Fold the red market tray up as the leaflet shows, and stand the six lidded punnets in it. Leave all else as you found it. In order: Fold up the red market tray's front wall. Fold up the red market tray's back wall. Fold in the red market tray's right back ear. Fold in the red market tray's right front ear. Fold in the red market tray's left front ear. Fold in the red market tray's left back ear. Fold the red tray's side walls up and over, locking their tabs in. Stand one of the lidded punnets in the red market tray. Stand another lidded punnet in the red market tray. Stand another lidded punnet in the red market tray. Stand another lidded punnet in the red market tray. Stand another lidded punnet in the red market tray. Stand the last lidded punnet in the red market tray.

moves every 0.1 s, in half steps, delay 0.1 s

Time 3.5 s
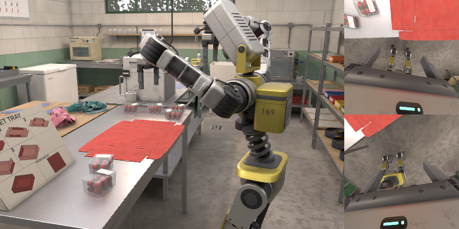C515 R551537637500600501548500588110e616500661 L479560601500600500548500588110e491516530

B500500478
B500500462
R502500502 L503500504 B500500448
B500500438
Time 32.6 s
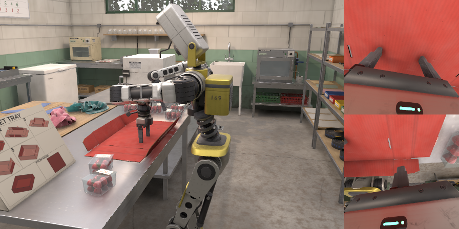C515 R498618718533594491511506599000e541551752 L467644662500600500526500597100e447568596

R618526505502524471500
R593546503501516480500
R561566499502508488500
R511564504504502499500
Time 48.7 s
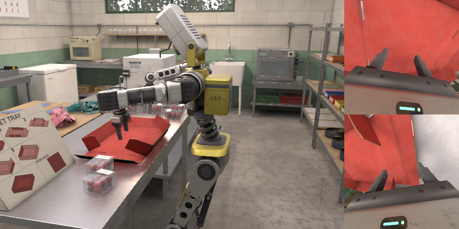C515 R466623718491594468525533591080e540555752 L443628634506597524525475594072e445564549

R496530484510500497489 L501506504
R496530486514500496500 L500500502502500500500
R498526488516500496485 L500496498506500499507
R499520492516500496500 L499488496508500499500
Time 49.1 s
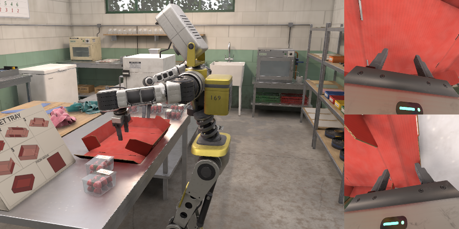C515 R465629715494597476526525593060e535555751 L443629635506597522525477594072e444564552

R497516496516500496492 L499486494510500497508
R497514496514500498500 L499488496508500497500
R499512496512500498495e479492495 L500496498504500499493
R502512498510500497500 L501508504496500503500
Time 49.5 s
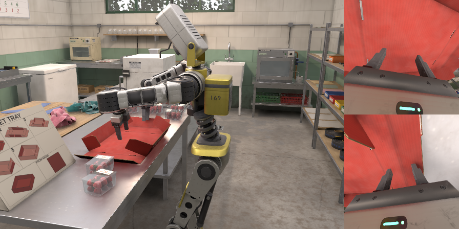C515 R465632714496599487526514596047e529555750 L443627634508596527525472593080e445564548

R500512500510500497496 L501518508488500504489
R500512500508500497500 L503522510482500505500
R500510498506500499497 L503522510482500505488
R500510498506500499500 L501522508482500505500
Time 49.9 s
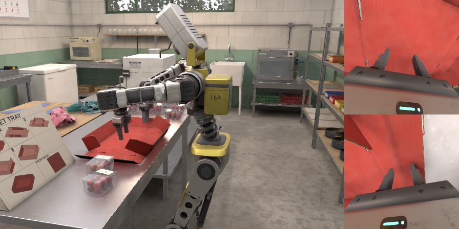C515 R465635714498600493526507596040e525554749 L444630635505598519526481595050e444564553

R500510498 L501522506482500505490
R500508500504500497500 L500524502482500505500
L500522500484500504500
R500502500 L500512498490500503500
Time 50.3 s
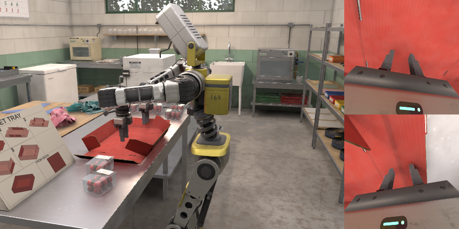C515 R465636713499600496526504596041e523554749 L444635636502600506526494596039e442565562

L500504500
hold
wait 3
R502498498 L504500497
R504496497 L506500497
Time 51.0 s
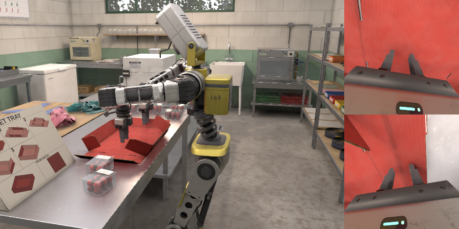C515 R465637713499600496526504596041e523554749 L444636636501600503526497596039e442565564

hold
hold
hold
R500480500500500500491 L500508500498498500528
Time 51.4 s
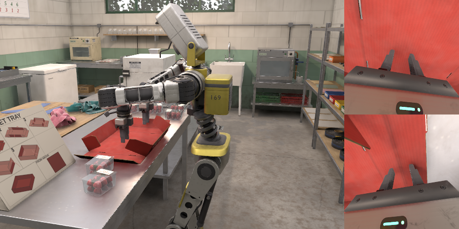C515 R465636713499600496526504596041e523554749 L444636636501600503526497596039e442565564

R500462500500500500484 L502516500496496501540
R500454500 L504524499494496501500e499502518
R500454500500500500493e510482501 L502530500
R500454500 L500532502
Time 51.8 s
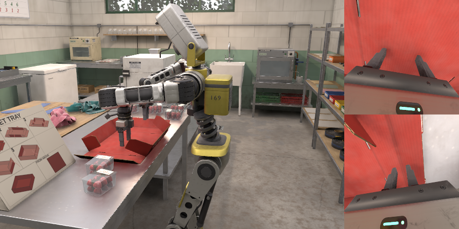C515 R465628713499600496526504596017e525553749 L445640636500600500524500597079e442566566

R500452500500500500493 L500532500
R500454500 L500522500
R501458506 L500518502
R508476543 L507518521
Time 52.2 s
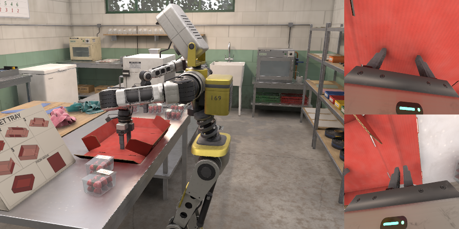C515 R466618713499600496526504596011e527549749 L445644636500600500524500597079e442567567

R520492582500500500497 L513518545
R525502601 L521518560
R525502603498498500500 L523518559
R525500601 L521518558500502498500
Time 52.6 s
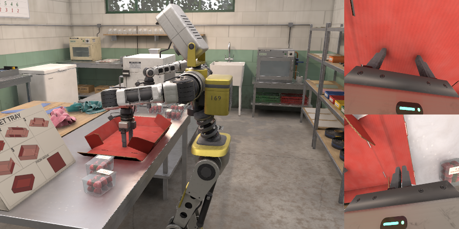C515 R470616730498600496526505596005e538551751 L447644645500600500524500597079e442568575

R525500601500500500495e545510502 L521518560
R525502601e534504499 L521518560
R524502596500498500500 L520518556500502500500
R516500566 L516518538
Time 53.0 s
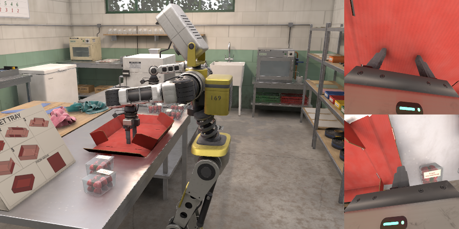C515 R476616751498600495525506597000e547554752 L451644657500600500524500597079e444570587

R507500533 L511518519
L505518507
R498502502 L505518503
R498502502
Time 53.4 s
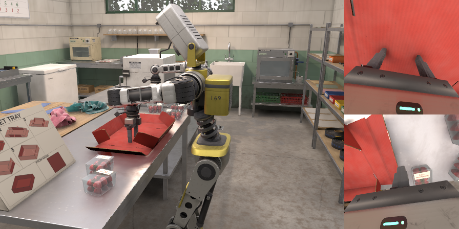C515 R478616758498600495525506597000e549555752 L452644661500600500525500597079e446570591

hold
hold
hold
R496502503
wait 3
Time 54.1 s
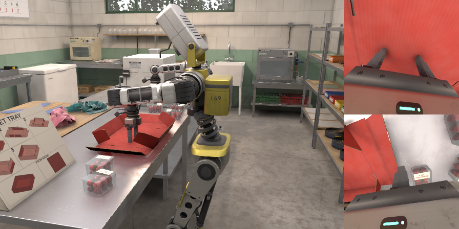C515 R477616758498600495525505597000e549555752 L452644661500600500525500597079e445570591

R498512502498500500500 L502494500
R498520502 L499468496500500498484
R500522500496500501500 L491436481
R500520498 L488416461500500500477
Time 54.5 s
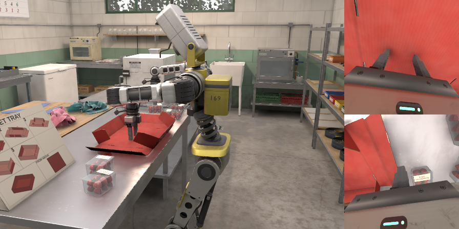C515 R477618758498600494525507597000e549555752 L452639660500600500525500597063e445569591

R500522500496500501500 L484408444
R498522500 L480412430500500500484
R500522500496500501500 L477430410
R500520500496502503500 L472452393502500500493
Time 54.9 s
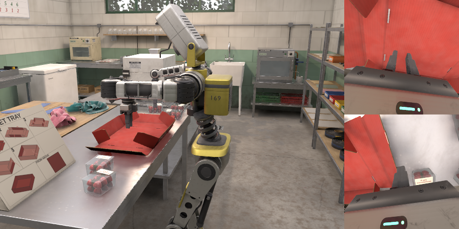C515 R477624758498600490524510596000e548556752 L447619644500600500525500597024e441556572

R500520500 L469474383
R498520500498500500500 L468492375502502498493
R500522500496500501500 L467500373502502498500
R500522500496500501500 L467504373504500497490
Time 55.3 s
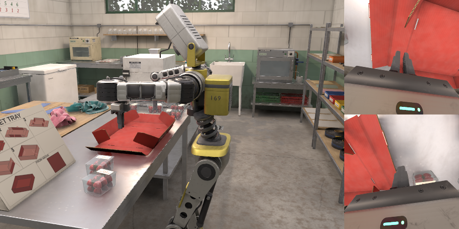C515 R477627758497599488525512596000e547556752 L441615621501600503525497597010e444555551

R500522500496500501500 L468508377e556500385
R500522500 L469518387504500499500
R500522500496500503500 L478542420508500497500
R500522500 L489570455512500496500
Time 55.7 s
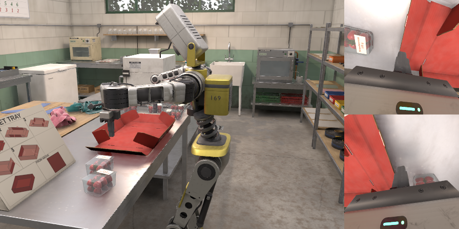C515 R477632758497599486525515596000e546557752 L435618596502600507525493597000e456556526

R498522502496500501500 L495584482514500496500
R498520500 L500580498512498496500
R500514500498500500500 L500554502508498499500
R500506500 L500526502504500499500
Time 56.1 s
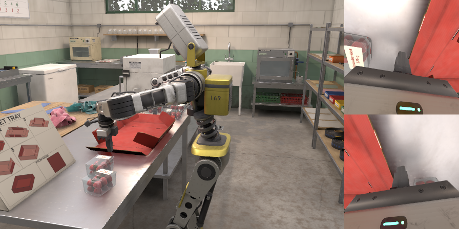C515 R477636758496599483525517595000e545558752 L434635593505599515524484596000e461563520

hold
hold
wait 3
R502500500
hold
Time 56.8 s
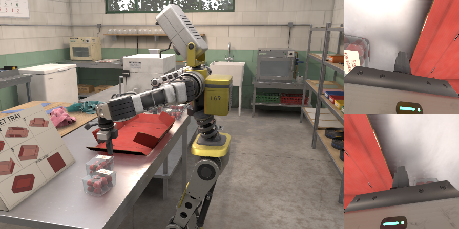C515 R477637758496598483525517595000e544558752 L434636593505598517525483595000e461565520

R502498500
hold
R500500500
R499502496498500500500 L501502504502500500500
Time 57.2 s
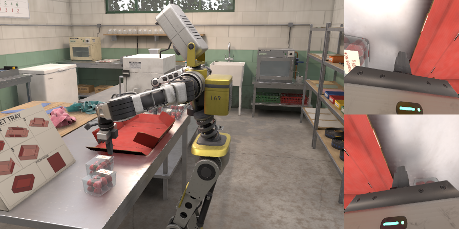C515 R477637758496598483525517595000e545558752 L434636593505598517525483595000e461565520

R495502482490500503500 L505502518510500499500
R491500469482500505500 L508500529520500495500
R491494469475500506500 L509494533525500492500
R492486471471500508500 L506486529529500492500
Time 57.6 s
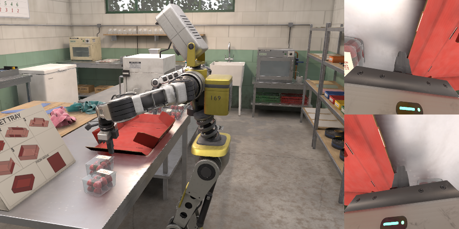C515 R476637755494597477524524594000e545558752 L435636596506597524524475594000e461566520

R491482469469500509500 L507482531531500493500
R491484469473500508500 L509484531527500494500
R492486471480500505500 L508486529520500495500
R495488477486500504500 L507488523512500496500
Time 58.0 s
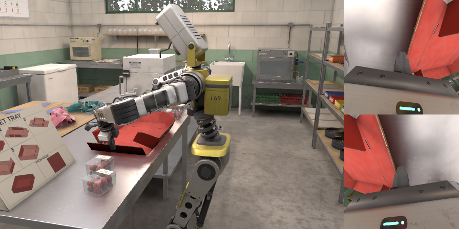C515 R474633748489589457522545587000e545559752 L436633603511589543523455587000e464567517

R495490479e500494502 L507490521
R495492480498500500510e500494502 L505492520502500500510
R496492484504500497508e504494499 L504492516498500500508
R496490488508500497516e506496499 L501490510492500501506
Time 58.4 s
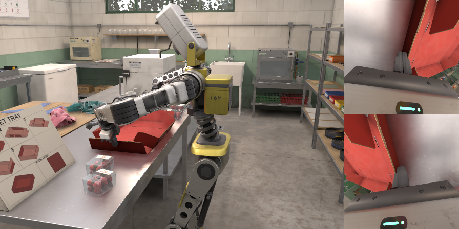C515 R473631744487587452522550584000e545558752 L438631607512587548522450584010e463567518

R499486494510500499500e508496499 L501486504490500503500
R499482496508500499516e506496497 L503484504490500503514
R497474490510500497500e506494497 L503476510488500502500
R496470484512500496500e504494499 L504472516488500502500
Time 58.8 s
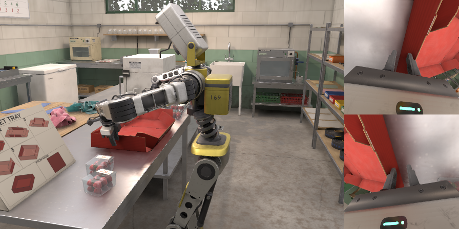C515 R473628743489590457523544587029e546557752 L438628608511590543522456587030e461565520

R496480486e504494499 L502480512492500503500
L501492506
R500500498500500500500 L500498502
hold
